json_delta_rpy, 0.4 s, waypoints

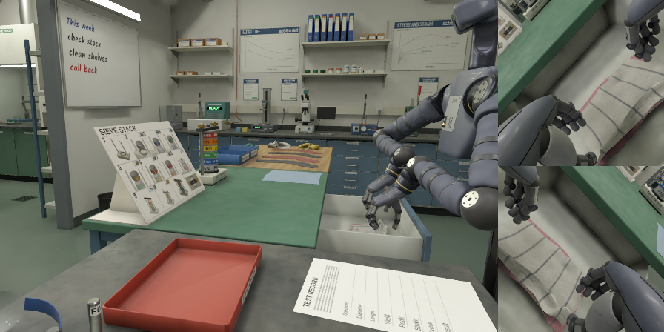R 305 -86 759, -11 -2 -99, 97 21 -11, 35, tips 16 24 124, 21 73 125, 4 75 125, -12 75 122, -27 77 110. L 306 102 762, -9 2 -100, -97 21 9, 41, tips 15 -19 124, 21 -74 125, 4 -74 126, -13 -75 122, -28 -77 109. Base. Camera 469 1260 1150, 25 -95 -18, -97 -26 1

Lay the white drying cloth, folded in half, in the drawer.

{"right": {"position": {"x": -9.8, "y": -0.2, "z": -43.6}, "rotation": {"roll": -0.4, "pitch": 1.4, "yaw": 0.0}, "grip": 0.42, "thumb": {"thumb_x": -0.9, "thumb_y": -5.1, "thumb_z": 0.9}, "index": {"index_x": 0.0, "index_y": 1.4, "index_z": 1.0}, "ring": {"ring_x": 0.0, "ring_y": 0.3, "ring_z": 0.0}, "little": {"little_x": 0.1, "little_y": -0.2, "little_z": 0.0}}, "left": {"position": {"x": -13.7, "y": -0.5, "z": -47.7}, "rotation": {"roll": 0.5, "pitch": 2.6, "yaw": 0.0}, "thumb": {"thumb_x": 0.0, "thumb_y": -0.6, "thumb_z": 0.0}, "index": {"index_x": 0.5, "index_y": -0.1, "index_z": -0.1}, "middle": {"middle_x": 0.0, "middle_y": -0.3, "middle_z": -0.6}, "ring": {"ring_x": 0.0, "ring_y": -0.3, "ring_z": 0.0}, "little": {"little_x": 0.1, "little_y": 0.2, "little_z": 0.0}}}
